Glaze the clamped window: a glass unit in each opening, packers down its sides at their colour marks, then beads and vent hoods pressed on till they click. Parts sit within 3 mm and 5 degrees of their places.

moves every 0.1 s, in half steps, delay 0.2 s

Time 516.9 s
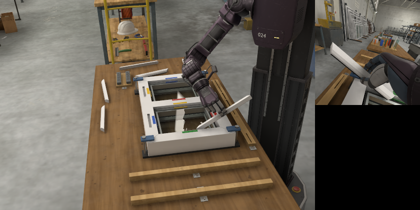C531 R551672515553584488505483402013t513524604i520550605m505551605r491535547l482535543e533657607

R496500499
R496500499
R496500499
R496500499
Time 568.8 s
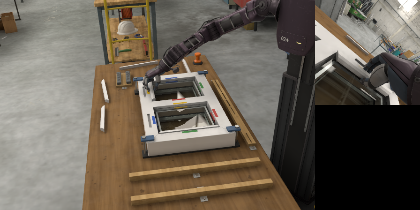C531 R480685591482598495403481488014t512523604i520549604m506549604r491536547l482535543e558636644

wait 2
Rt503511497i500498500m499497499
Rt501504499i500499500m500499500
Rt500499500i500501500m500501500
Rt500497500i500503500m501503500
Rt500496500i500505500m500505500
Rt501495500i500508500m500511500r500500501l500500501
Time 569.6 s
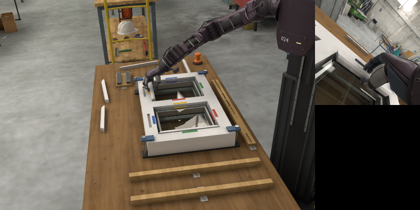C531 R480685591482598495403481488018t512520604i520551605m506551604r491536547l482535543e558636644

Rt501498500i500507500m500510500r500498505l501498503
Rm500506500r500499504l501498504
Rt500501500i500503501m500501501l500499502
R500492497502500491500m500500501r500500502l500500501
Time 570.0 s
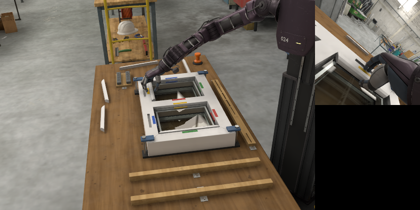C531 R480685591482598494402481488030t513517604i520559605m506561604r491534551l482533547e558636644

R498486496506500481500l501499502
R498480496508500475500r500500502l501499502
R504482498508500475500r500500502
R519488503505500483500l500500501
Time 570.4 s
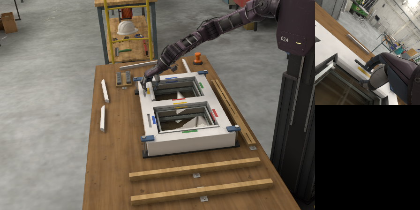C531 R480683591492600498401492488030t513518604i520561606m506561605r491534553l482532548e555634642

R532498507502500491500r500500501
R529510507r500500501l500501501
R516520503
R506524500
